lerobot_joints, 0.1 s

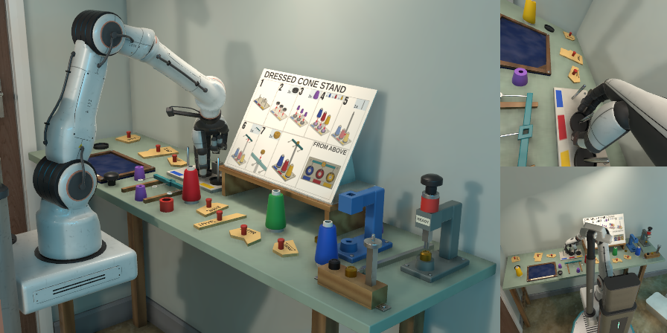R joints -8 14 111 34 44 -90, 597 191 842, -1 0 -100, 58 81 0, 49, tips 21 31 177, 34 101 178, 9 101 178, -14 61 79, -31 60 72. Torso joints 376. Base. Camera -618 -1506 1490, 61 74 -30, 77 -64 0
{"j1.pos": -8.2, "j2.pos": 13.5, "j3.pos": 110.6, "j4.pos": 34.1, "j5.pos": 44.1, "j6.pos": -89.7, "grip.pos": 36, "thumb_x.pos": 21.3, "thumb_y.pos": 31.0, "thumb_z.pos": 177.0, "index_x.pos": 34.1, "index_y.pos": 100.8, "index_z.pos": 177.9, "middle_x.pos": 8.7, "middle_y.pos": 101.1, "middle_z.pos": 178.2, "ring_x.pos": -14.1, "ring_y.pos": 60.6, "ring_z.pos": 79.3, "little_x.pos": -31.2, "little_y.pos": 59.7, "little_z.pos": 72.3, "t1.pos": 375.9, "forward.pos": 0.0, "left.pos": 0.0, "turn_left.pos": 0.0}

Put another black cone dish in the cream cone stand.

{"j1.pos": -8.2, "j2.pos": 13.9, "j3.pos": 111.2, "j4.pos": 35.4, "j5.pos": 43.1, "j6.pos": -90.8, "grip.pos": 25, "thumb_x.pos": 21.4, "thumb_y.pos": 36.5, "thumb_z.pos": 176.0, "index_x.pos": 33.6, "index_y.pos": 98.3, "index_z.pos": 177.4, "middle_x.pos": 8.7, "middle_y.pos": 99.1, "middle_z.pos": 177.7, "ring_x.pos": -14.6, "ring_y.pos": 60.4, "ring_z.pos": 79.3, "little_x.pos": -30.7, "little_y.pos": 59.6, "little_z.pos": 72.5, "t1.pos": 375.9, "forward.pos": 0.0, "left.pos": 0.0, "turn_left.pos": 0.0}
